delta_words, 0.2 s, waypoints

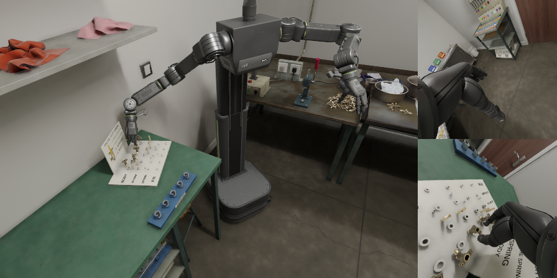R -456 789 966, -17 98 -4, 23 0 -97, 13, tips 13 21 105, 13 57 105, 5 37 63, -8 34 56, -18 32 50. L 577 564 862, 0 100 0, -44 0 90, 81, tips 13 10 103, 18 -89 104, 3 -90 105, -11 -90 102, -24 -88 86. Base. Camera 880, -4 64 77, 100 6 0

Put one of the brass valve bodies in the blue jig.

R left 1 down 22 near 7 cw 1 open 1t500500500i500501500m501500500r500500499l499500500 L right 0 B500500500
